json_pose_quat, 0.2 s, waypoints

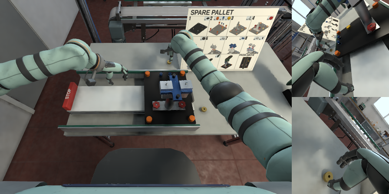R 687 -137 49, 0 0 -100, 100 0 0, 41, tips 13 12 105, 20 66 105, 6 66 105. L 462 121 129, -1 0 -100, -50 87 0, 46, tips 13 -10 105, 20 -68 106, 5 -69 105. Base. Head 0 54. Camera 122 1 586, 49 0 -87, 0 -100 0
{"right": {"position": [0.687, -0.137, 0.049], "rotation": [0.002, 0.706, 0.708, 0.000], "gripper": 0.041, "thumb": [0.013, 0.012, 0.105], "index": [0.020, 0.066, 0.105], "middle": [0.006, 0.066, 0.105]}, "left": {"position": [0.462, 0.121, 0.129], "rotation": [0.003, 0.259, -0.966, 0.000], "gripper": 0.046, "thumb": [0.013, -0.010, 0.105], "index": [0.020, -0.068, 0.106], "middle": [0.005, -0.069, 0.105]}, "base": [0.000, 0.000, 0.000], "head": [0.001, 0.948]}

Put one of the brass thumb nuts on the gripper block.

{"right": {"position": [0.687, -0.138, 0.048], "rotation": [0.003, 0.706, 0.708, 0.001], "gripper": 0.037, "thumb": [0.013, 0.014, 0.105], "index": [0.020, 0.064, 0.105], "middle": [0.006, 0.064, 0.105]}, "left": {"index": [0.020, -0.069, 0.106]}}
